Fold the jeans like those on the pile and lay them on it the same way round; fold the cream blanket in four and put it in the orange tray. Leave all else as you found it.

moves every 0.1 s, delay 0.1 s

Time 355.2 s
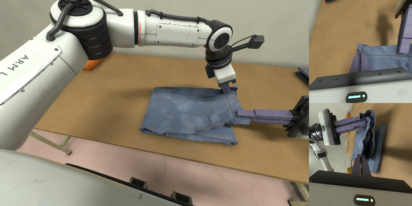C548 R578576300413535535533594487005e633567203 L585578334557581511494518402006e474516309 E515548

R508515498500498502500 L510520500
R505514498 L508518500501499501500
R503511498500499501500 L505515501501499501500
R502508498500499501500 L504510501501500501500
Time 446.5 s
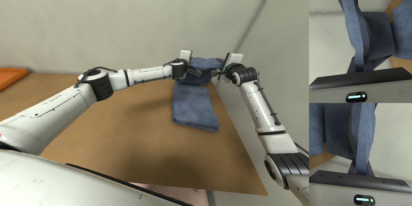C548 R598573396512524596503403524016e597582261 L559573402546524585492597478015e459553314 E515548

hold
L500498499
hold
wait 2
R499501496 L499501496500500500500
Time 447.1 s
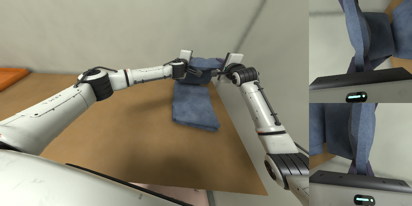C548 R598573396512524596503403524016e597582261 L559573402546524585492597478015e459553314 E515548

R499504493 L499504493
R499507489500500500500 L498507490
R498509487499500500500 L498508487500500499500
R498510486 L498509486499500499500
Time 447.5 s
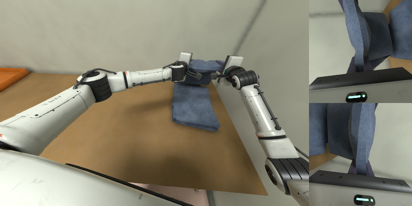C548 R597576392512525596503403525016e598585257 L559576398546524585492597477015e457555314 E515548

R498510486 L498510486
R498510487500499500500 L498510487500500500500
R497510487499499500500 L498510487
R497510487 L498510487499500500500
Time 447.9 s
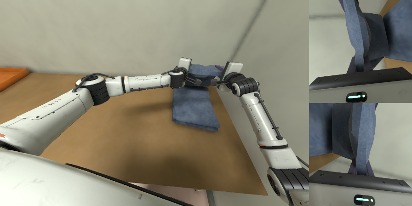C548 R597581386511526596503403526016e599589252 L558581392546525585491597476015e455559313 E515548

R498511487 L498510487e497503500
R498510487500500500500 L498511487
R498511487499500500500 L498511487500500500500
R498511487 L498511487
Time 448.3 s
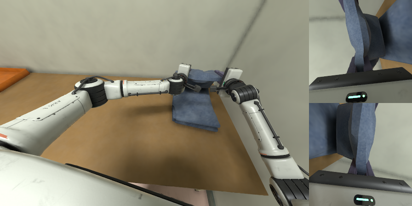C548 R596586381512527595504404527016e599593247 L557586387546527585491596475015e453561313 E515548

R498510487e497510488 L498510487499500500500
R498511487500500500500e497510488 L498511487
R498511487499500500500 L498511487
R498511487 L498511488
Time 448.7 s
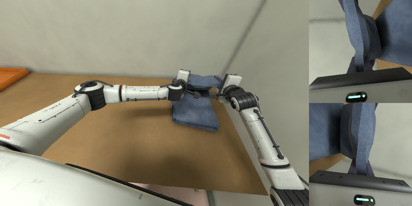C548 R595591375512529595504404528016e599596241 L556591381546528584491596474015e451564312 E515548

R498511488 L498511488499499499500
R498512488500500500500 L498511487
R498511487499500500500 L498511488499500500500
R498511487 L498512488
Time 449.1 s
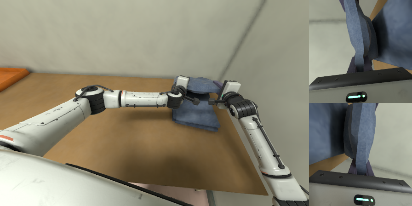C548 R594596370512529595504404529016e599599236 L555596376546529584491596472015e450568311 E515548

R498512488 L498511488
R498511489 L498511488
R498509490499500500500 L499510490499500500500
R499507492 L499507492
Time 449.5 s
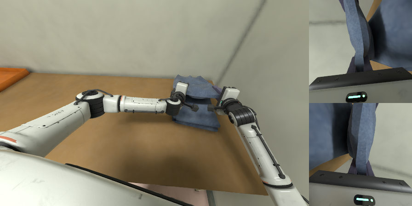C548 R593601366512530595504405530016e598601231 L555601372546529584491596472015e449570309 E515548

R499505495 L499505494
R499503497500499500500
L500500499
hold
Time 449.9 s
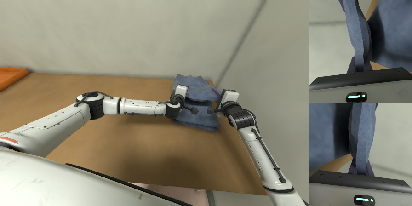C548 R593603364512531594504405531016e599602229 L555603370546530583491595471015e449572309 E515548

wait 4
L500500499
R500502497 L499502497
R500505495 L499505495499500500500
R499507492499500500500 L499508492
R498510490 L498510490499499500500e500503498
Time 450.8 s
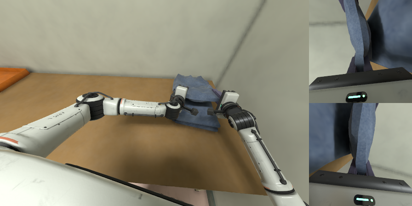C548 R593604363512531594504405531016e599603227 L554604369546530583491595470015e449573308 E515548

R498511489499500501500 L498511489
R498510490 L499510490499500500500
R498510490499499500500 L499511490498500500500
R498511489498499500500 L498510490
